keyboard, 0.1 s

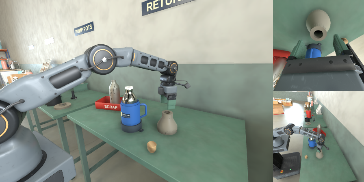R 155 244 618, 0 100 0, 18 0 -98, 82. Camera 399, -1 26 97, 100 4 0

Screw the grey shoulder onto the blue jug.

> f1
